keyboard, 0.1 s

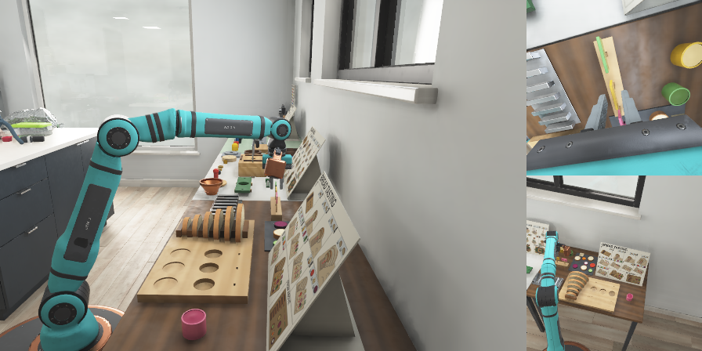R 55 415 1310, 0 100 0, 100 0 -1, 26. Base. Camera 520, 0 27 96, 100 -1 0

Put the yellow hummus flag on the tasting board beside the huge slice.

> f3
